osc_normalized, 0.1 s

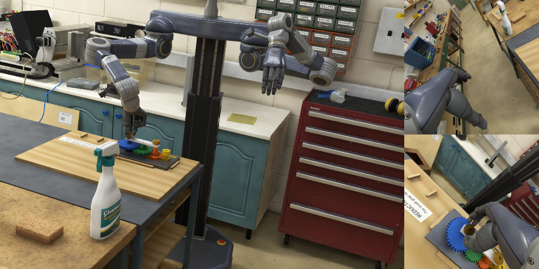R 433 -205 101, 0 0 -100, -100 2 0, 33, tips 14 23 124, 24 71 126, 7 71 126, -10 40 66, -21 39 60. L 447 277 360, 0 0 -100, -100 0 0, 96, tips 15 12 123, 21 -106 124, 4 -106 125, -13 -107 122, -28 -104 102. Base. Camera 2034 261 724, -93 -11 -34, -16 98 11

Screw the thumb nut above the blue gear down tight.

[0.000, 0.000, 0.000, 0.000, 0.000, 0.000, 0.31, 0.000, 0.000, 0.000, 0.000, 0.000, 0.000, 0.000, 0.000, 0.000, 0.000, 0.000, 0.000, 0.000, 0.000, 0.000, 0.000, 0.000, 0.000, 0.000, 0.000, 0.000, -1.00, 0.000, 0.000, 0.000, 0.000, 0.000, 0.000, 0.000, 0.000, 0.000, 0.000, 0.000, 0.000, 0.000, 0.000, 0.000, 0.000, 0.000, 0.000]
